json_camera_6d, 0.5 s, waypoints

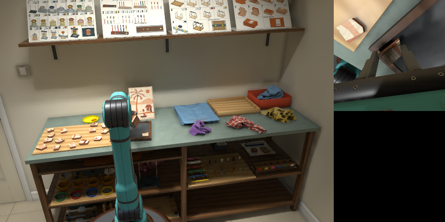R -271 138 1761, 3 91 42, 41 -39 82, 49. Base. Camera 905, -3 -91 -42
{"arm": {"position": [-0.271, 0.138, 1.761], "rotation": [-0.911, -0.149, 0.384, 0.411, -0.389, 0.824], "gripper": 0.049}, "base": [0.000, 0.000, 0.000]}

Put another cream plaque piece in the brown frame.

{"arm": {"position": [-0.271, 0.148, 1.766], "rotation": [-0.911, -0.149, 0.384, 0.410, -0.389, 0.825], "gripper": 0.043}, "base": [0.000, 0.000, 0.000]}
